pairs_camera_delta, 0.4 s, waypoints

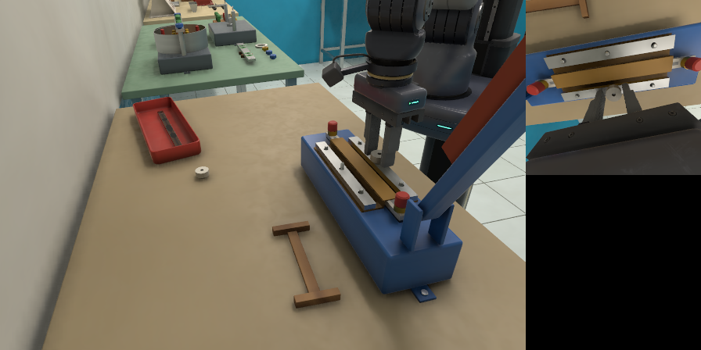R 190 -36 592, 6 84 54, -35 -49 80, 34. Base. Camera 399, -5 -84 -54

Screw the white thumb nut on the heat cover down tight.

position x=+0 y=-1 z=+0 rotation rx=-2.8 ry=-44.5 rz=-28.5 | base forward=+0 left=+0 turn_left=+0.0
